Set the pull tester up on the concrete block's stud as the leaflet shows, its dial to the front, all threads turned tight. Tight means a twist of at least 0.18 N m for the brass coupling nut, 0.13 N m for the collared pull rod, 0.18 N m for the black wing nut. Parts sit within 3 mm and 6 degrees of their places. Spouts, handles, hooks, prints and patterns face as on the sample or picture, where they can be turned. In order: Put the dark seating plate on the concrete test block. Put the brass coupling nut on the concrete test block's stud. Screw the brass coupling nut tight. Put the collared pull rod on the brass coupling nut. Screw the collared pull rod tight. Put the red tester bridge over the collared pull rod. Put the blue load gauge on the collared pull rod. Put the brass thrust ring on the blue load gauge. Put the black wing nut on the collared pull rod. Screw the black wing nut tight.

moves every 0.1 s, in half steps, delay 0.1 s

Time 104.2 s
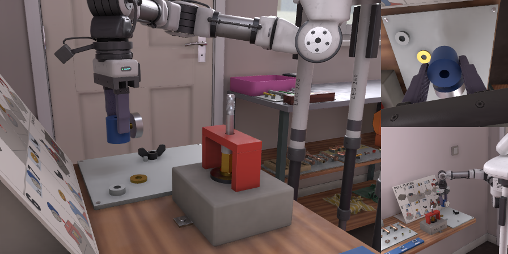C515 R467539405500600500447500585044e495486492

R582436452501506499500
R584440451500506500500
R585442450500508500500
R587444448500506500500
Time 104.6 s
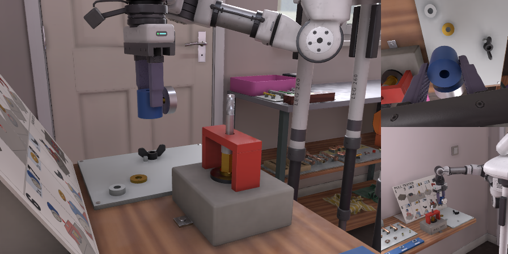C515 R484525395500600500451500587044e495477484

R585448450500506500500e503470446
R582452450501506499500e505472445
R572462457501506499500
R558470465500506500500
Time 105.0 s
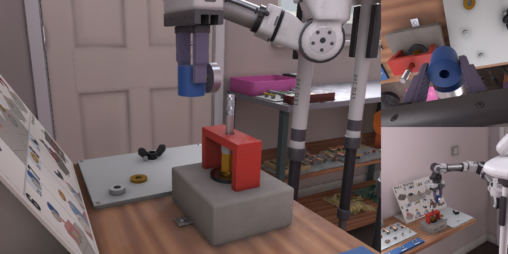C515 R502514384500600500456500590044e496469473

R541482476
R524490485499504499500
R511498492
hold
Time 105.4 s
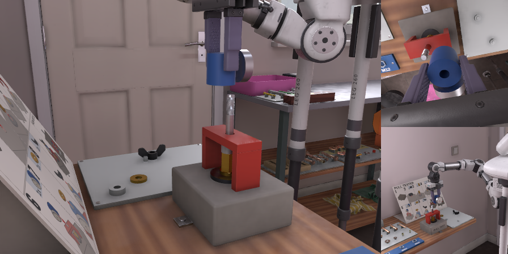C515 R512510378500600500459500591044e498465467

hold
hold
R501498493
R504498484
R509500472501498501500
